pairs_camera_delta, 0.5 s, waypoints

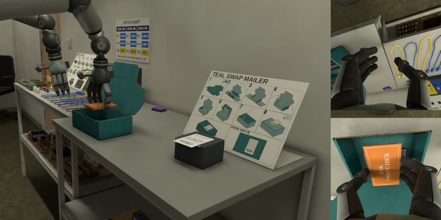R -267 -30 1187, -5 97 25, -67 -22 71, 71, tips 0 -48 145, 23 41 146, 0 41 147, -23 41 147. L -490 -96 1370, 11 94 34, -31 -29 90, 39, tips 0 29 145, 23 -28 147, 0 -27 146, -23 -27 147. Base. Camera 367, 4 -97 -22

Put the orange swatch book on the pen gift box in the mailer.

R: position x=-2 y=+41 z=+9 grip=-15 thumb thumb_x=+0 thumb_y=+9 thumb_z=+0 index index_x=+0 index_y=-5 index_z=+0 middle middle_x=+0 middle_y=-6 middle_z=+0 ring ring_x=+0 ring_y=-5 ring_z=+0 | L: position x=+0 y=+0 z=+0 grip=+1 thumb thumb_x=+0 thumb_y=+0 thumb_z=+0 index index_x=+0 index_y=+0 index_z=+0 middle middle_x=+0 middle_y=+0 middle_z=+0 ring ring_x=+0 ring_y=+0 ring_z=+0 | base forward=+0 left=+0 turn_left=+0.0
